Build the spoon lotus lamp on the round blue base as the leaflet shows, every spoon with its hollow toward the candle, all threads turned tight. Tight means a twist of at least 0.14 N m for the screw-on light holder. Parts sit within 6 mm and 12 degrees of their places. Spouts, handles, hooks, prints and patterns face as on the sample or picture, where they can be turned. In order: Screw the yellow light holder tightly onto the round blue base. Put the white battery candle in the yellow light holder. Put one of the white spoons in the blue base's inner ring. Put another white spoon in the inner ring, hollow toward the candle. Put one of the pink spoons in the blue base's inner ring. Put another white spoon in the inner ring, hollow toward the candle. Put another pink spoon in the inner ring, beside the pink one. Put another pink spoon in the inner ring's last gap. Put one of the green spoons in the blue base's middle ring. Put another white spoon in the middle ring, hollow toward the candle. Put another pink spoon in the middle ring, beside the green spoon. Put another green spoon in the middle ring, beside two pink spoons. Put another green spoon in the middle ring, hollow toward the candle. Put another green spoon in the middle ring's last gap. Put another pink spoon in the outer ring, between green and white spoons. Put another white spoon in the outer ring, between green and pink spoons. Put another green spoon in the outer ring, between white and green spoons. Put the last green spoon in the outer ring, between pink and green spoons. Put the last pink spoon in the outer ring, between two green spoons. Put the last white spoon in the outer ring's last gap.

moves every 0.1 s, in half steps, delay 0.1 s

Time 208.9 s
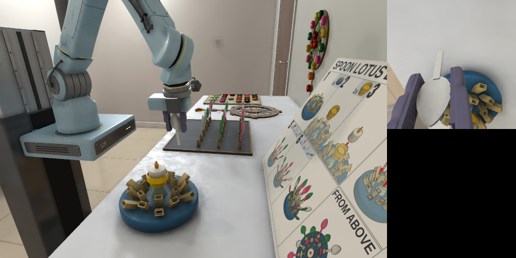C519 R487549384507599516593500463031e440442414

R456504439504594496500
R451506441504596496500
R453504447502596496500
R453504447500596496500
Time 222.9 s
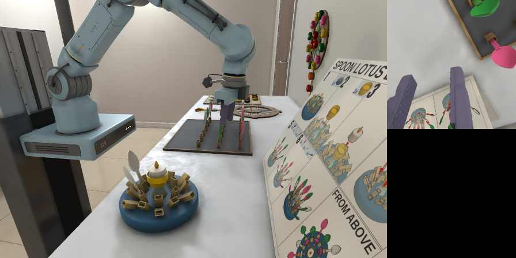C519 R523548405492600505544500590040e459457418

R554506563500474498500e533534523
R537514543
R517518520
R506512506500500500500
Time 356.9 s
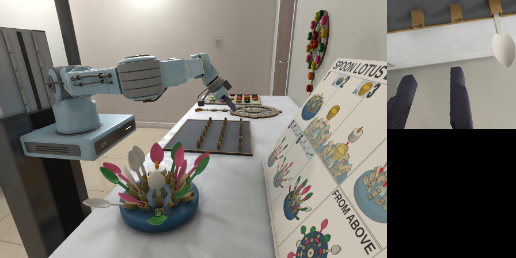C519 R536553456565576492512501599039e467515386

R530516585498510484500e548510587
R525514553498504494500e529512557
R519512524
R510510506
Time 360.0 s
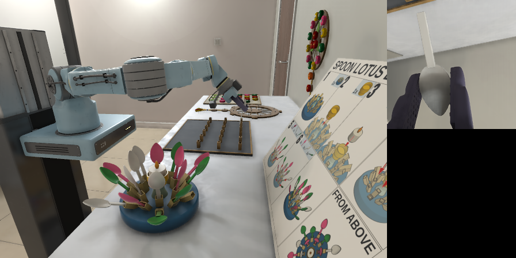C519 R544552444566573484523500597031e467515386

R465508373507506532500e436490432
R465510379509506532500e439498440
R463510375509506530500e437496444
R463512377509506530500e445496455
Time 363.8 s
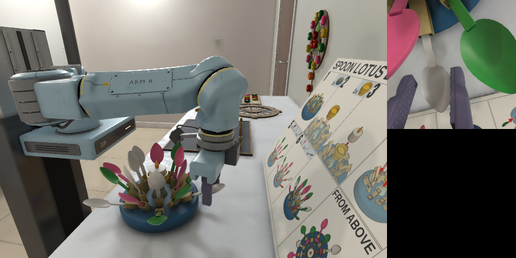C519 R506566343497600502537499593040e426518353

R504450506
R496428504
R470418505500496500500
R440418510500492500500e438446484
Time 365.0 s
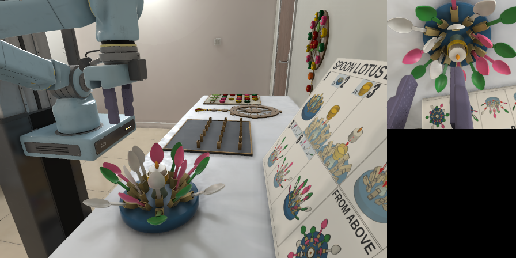C519 R459527354500600499523501597040e378488351

R434474514
R456484509
R478492505
R492498502
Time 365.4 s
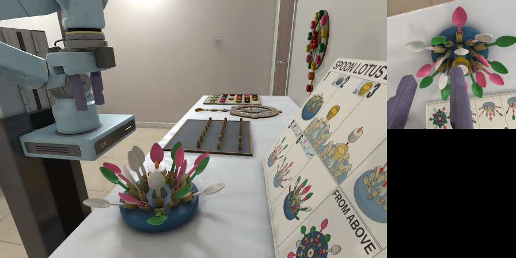C519 R448523356499600500522500598040e368484353

hold
hold
hold
hold
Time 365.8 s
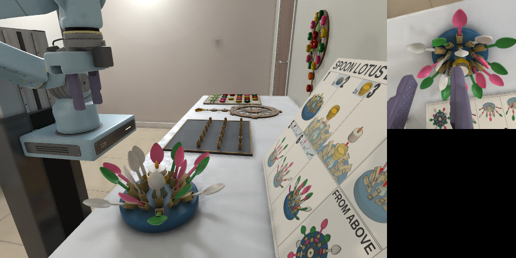C519 R448523356499600500521500598040e367484354

hold
hold
hold
hold
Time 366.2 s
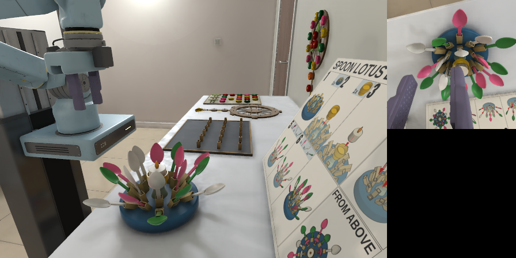C519 R448523356499600500521500598040e367484354

done
